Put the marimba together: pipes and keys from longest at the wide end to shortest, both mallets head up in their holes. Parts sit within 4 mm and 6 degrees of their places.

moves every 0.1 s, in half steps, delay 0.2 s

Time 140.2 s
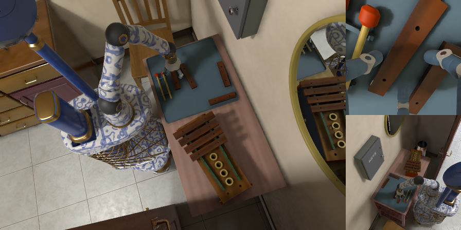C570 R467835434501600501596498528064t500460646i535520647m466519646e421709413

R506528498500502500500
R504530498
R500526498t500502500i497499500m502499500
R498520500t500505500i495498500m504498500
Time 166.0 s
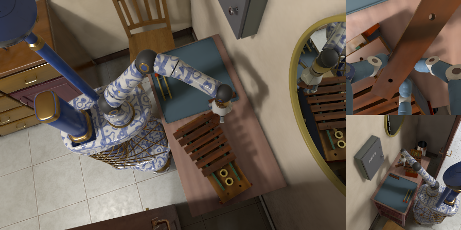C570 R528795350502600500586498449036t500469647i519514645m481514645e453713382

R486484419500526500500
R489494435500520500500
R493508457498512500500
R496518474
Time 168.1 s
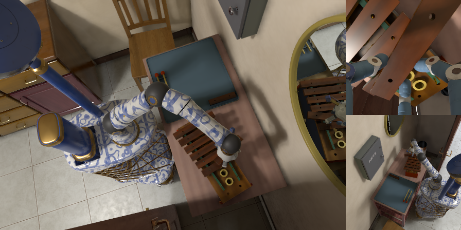C570 R531793302502600499571498430036t500469647i519514645m481514645e464714348

hold
hold
R495500482500506500500
R489502461500512500500
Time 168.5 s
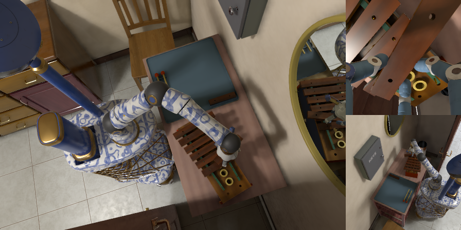C570 R531793302502600499571497430036t500469647i519514645m481514645e464714348

R483504434500518502500
R479508416502524502500
R477514416502526502500
R480520426500524502500i498492498
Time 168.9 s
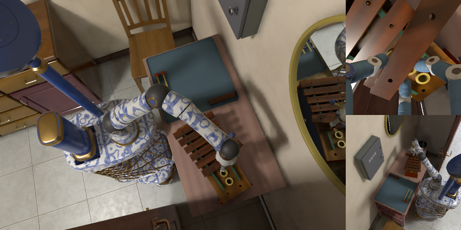C570 R529794294502600498565498424036t500469647i519514645m481514645e466715345

R488524451498514500500
R492526473
R497516490500502500500
R498506498
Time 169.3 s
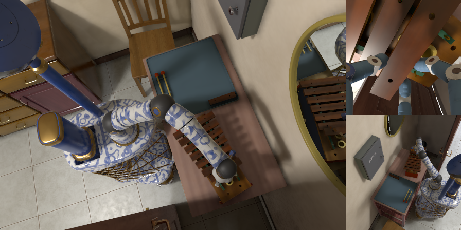C570 R525798279500600499552499415036t500469647i519514645m481514645e469719336

hold
hold
hold
hold
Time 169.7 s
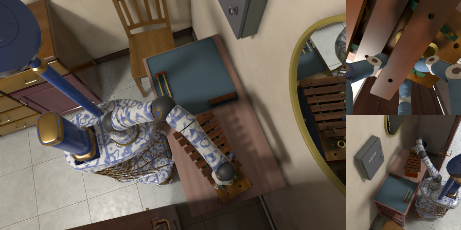C570 R524800278500600499551499414036t500469647i519514645m481514645e470720336

R500508500504502498500
R500516498508502495500
R502518498
R500514500
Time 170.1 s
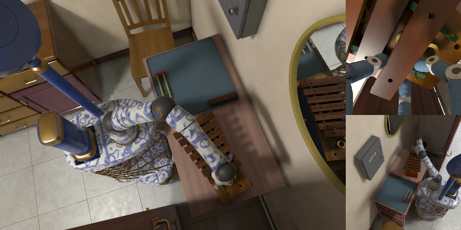C570 R524801278501600501551500414036t500469647i519514645m481514645e470720335

R500512502502502500500
R500512500
R500512498500500500500
R500512500
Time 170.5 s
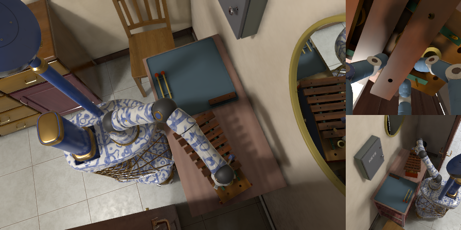C570 R525805278502600503550502413036t500469647i519514645m481514645e470721334

hold
hold
hold
Rt500505499i499497499m501496499
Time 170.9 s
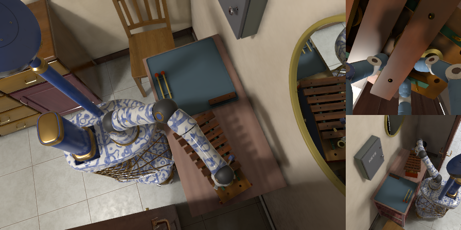C570 R525807278502600503550501414036t500469647i519514645m481514645e471721333

Rt500499500i499500500m501500500
Ri501500500m499501500
Rt500499500i502501500m498501500
Rt500498500
Ri502500500m498500500
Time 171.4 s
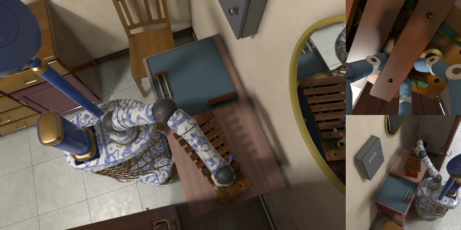C570 R525807278502600503550501414039t500467647i520515645m480516645e471721333

Rm498500500
Rt500498500
R500498500t500494500i506502501m494502501
R500496498t500493500i508503501m493502501
R502486498t500493500i508503501m493502501
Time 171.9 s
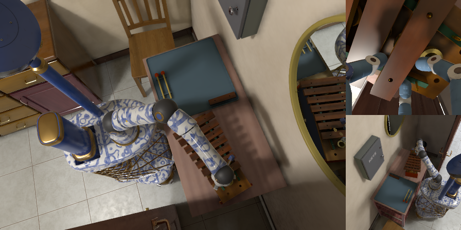C570 R525807278502600503550501414041t500467647i521515645m479516645e471721333

R502472504t500494500m495501501
R502464522500498500500t500494500i506502500m493502501e490486519
R504462548500494500500t500499500i505502500e487480537
R507472559500486500500t500501500
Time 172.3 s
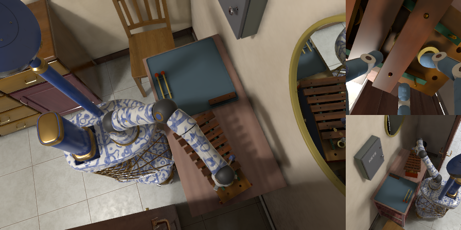C570 R525804278502600503550501414056t500460647i529518646m472518646e470721333

R504486548500474500500
R505496543500466500500t500502500
R506498549498462500500i501500500
R507500563498462500500
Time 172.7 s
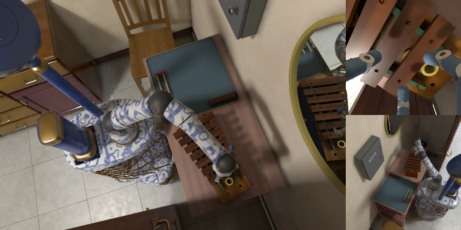C570 R526798288502600503559501420063t500459647i534520646m467519647e467716340

R506500573500462500500
R506500577500462500500
R508502579500462500500
R508502581500464500500
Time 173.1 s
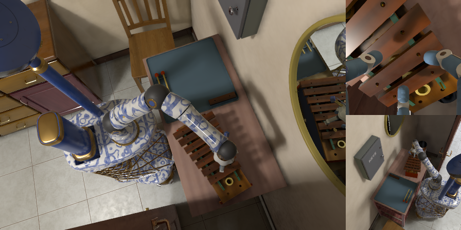C570 R528798301502600503580500440063t500460647i534520646m466519647e464713346

R508502581500464500500
R508500579500462500500
R508500579500462500500e487498531
R508502579498462500500
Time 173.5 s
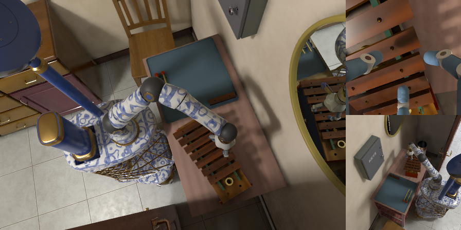C570 R529798318501600502593500464063t500460647i534520646m466519647e460710352

R508502579500464498500
R508502577500464498500
R506502577500462500500
R506502575500462500500
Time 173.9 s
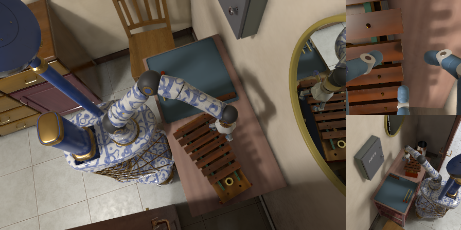C570 R531799335501600502600499492063t500460647i534520646m466519647e458710358

R507504569500462500500
R507506563500462500500
R505508559500464500500
R506510555500464498500
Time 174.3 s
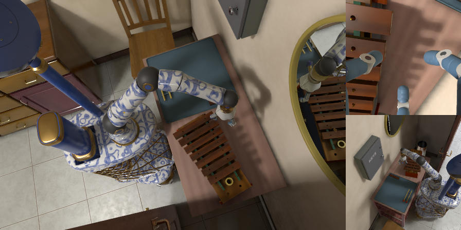C570 R533799353501600501597499524063t500460647i534520646m466519647e457711363

R504510548500462498500
R504510544500462500500
R505512541498462500500
R503514538498464498500e503512516
